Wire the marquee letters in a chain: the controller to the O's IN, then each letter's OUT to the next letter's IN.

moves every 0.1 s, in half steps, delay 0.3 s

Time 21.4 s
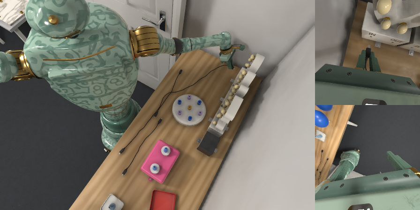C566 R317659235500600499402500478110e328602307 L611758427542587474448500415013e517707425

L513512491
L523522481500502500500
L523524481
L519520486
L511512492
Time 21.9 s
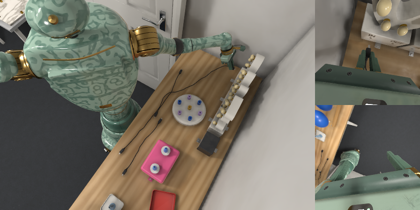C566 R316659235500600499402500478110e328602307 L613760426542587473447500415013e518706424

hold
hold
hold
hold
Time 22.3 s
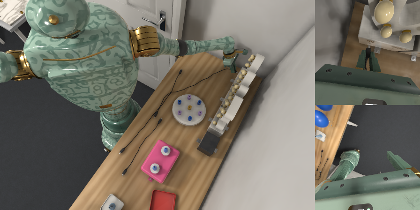C566 R317659235500600499402500478110e328602307 L617763423542587473447500415013e523705421

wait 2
L500506500499502498500
L503510500
L503510500
L502508499
L505504497
L511502495
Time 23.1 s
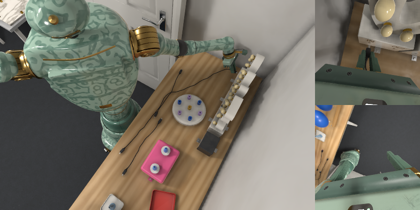C566 R317659235500600499402500478110e328602307 L617764423543586473446500416013e524705421

L516502491
L517502490
L522500486
L527502483
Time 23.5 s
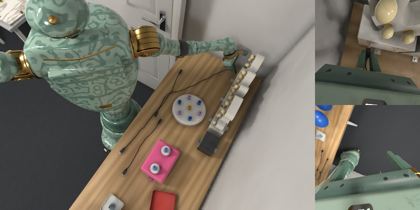C566 R317659235500600499402500478110e328602307 L618764422543586472446500416013e525705420

L526502484
L517502490
L509502496
L501502502
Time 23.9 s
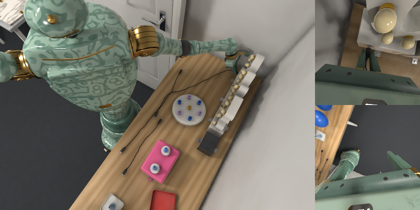C566 R316660235500600499403500478110e328602307 L620764421541587473446499416013e529703419

L500502500
hold
hold
L502502499500500500519
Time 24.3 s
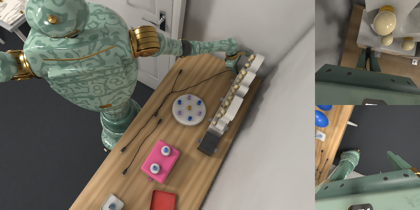C566 R317659236500600499402500478110e328602307 L620764421542587473446500416013e528704419

hold
hold
hold
hold
hold
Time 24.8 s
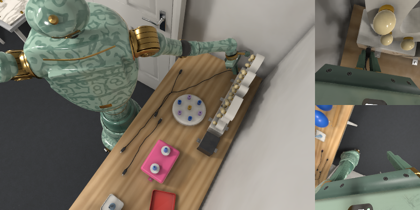C566 R317659235500600499402500478110e328602307 L620764421542587473446500416013e528704419

hold
hold
L492490503
L483466507500502500500
L468448503500508500500
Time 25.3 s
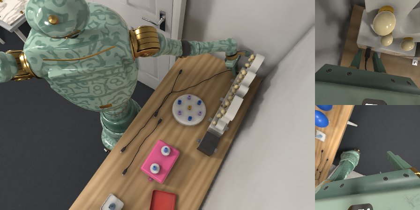C566 R317659235500600499402500478110e328602307 L620764421542586473446500416032e528704419

L449442490500516500500
L428450468497526500500e434520525
L409466442497536500500e428526517
L400482426497544500500e426522514
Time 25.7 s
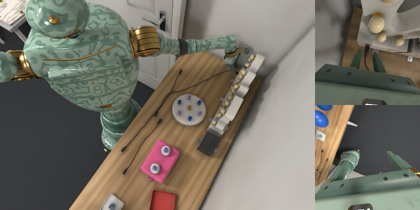C566 R317659235500600499402500478110e328602307 L617758422542586472444500417032e522705423

L396492420497548500500e431518513
L396494417494550499500e435512509
L395494415494550499500e440508509
L393494417496548501500e447504508
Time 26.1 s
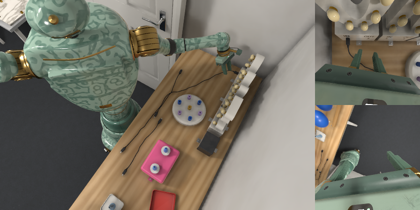C566 R317659235500600499402500478110e328602307 L598749411535586463426501433032e507710427

L395496418496548501500e453502507
L393494417496550501500e457500506
L395494418496550501500e465500506
L393496419495548503500e471500504
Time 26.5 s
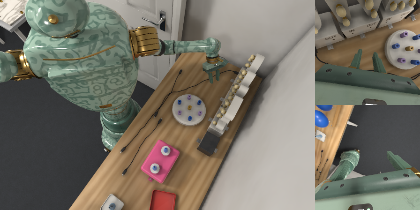C566 R317660235500600499402500478110e328602307 L576747393520585452407501462032e493712429

L394494421495548503500e476500500
L394494421496548501500e482500498
L392494422496548501500e489500498
L392496422497548502500e497506492
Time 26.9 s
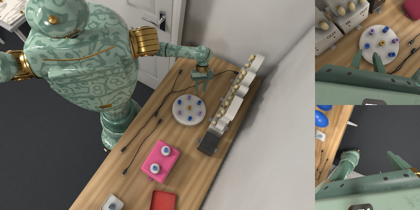C566 R317660235500600499402500478110e328602307 L553746375502584446400500497032e485713429

L394498424497544502500e498510484
L396502424497538502500e497516475
L396506424500534503500e493520466
L398510423500530500500e483524456
